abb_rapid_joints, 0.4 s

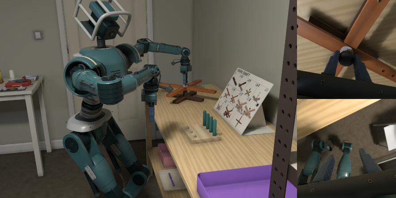R joints 93 42 -89 128 93 -90 68, 332 -121 172, 0 1 -100, 33 -95 -1, 58. L joints 49 100 -65 72 101 -77 154, 279 696 127, 1 1 -100, -4 100 1, 33. Torso joints 368. Base. Camera 781 -1296 659, -35 89 -31, 93 36 -3
T_ROB_R: MoveAbsJ [92.8,41.8,-89.2,128.4,93.2,-90.4,67.6], vmax, fine, tool0;
T_ROB_R: g_MoveTo 57.6;
T_ROB_L: MoveAbsJ [49.3,100.3,-64.8,71.6,101.2,-77.3,153.8], vmax, fine, tool0;
T_ROB_L: g_MoveTo 32.9;
Set_torso [367.7];
Set_base [0.0,0.0,0.0];

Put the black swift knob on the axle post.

T_ROB_L: MoveAbsJ [48.9,100.0,-65.8,71.5,101.6,-75.9,153.8], vmax, fine, tool0;
T_ROB_L: g_MoveTo 0.0;
